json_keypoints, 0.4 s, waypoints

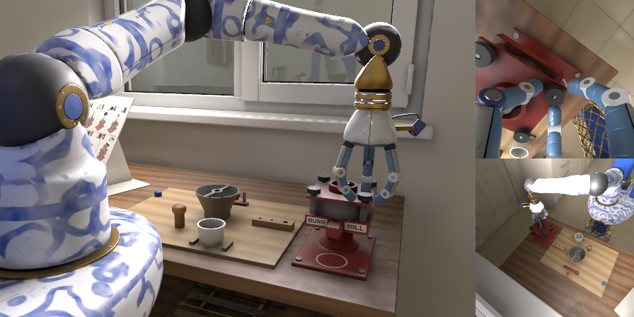R 459 -315 134, 0 0 -100, -100 -8 0, 35, tips 0 -26 147, 22 13 147, -22 12 147. Camera -244 -387 352, 89 41 -23, 42 -91 0
{"arm": {"points": [459.0, -315.3, 254.0, 486.0, -313.2, 133.9, 431.2, -317.8, 134.1], "thumb": [0.0, -25.5, 147.3], "index": [22.3, 12.7, 146.9], "middle": [-22.0, 12.5, 147.0]}}

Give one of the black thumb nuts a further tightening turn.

{"arm": {"points": [460.3, -315.3, 270.8, 487.1, -313.3, 150.7, 432.7, -317.6, 150.9], "thumb": [0.0, -25.8, 147.2], "index": [22.7, 12.5, 146.7], "middle": [-21.5, 12.4, 147.0]}}
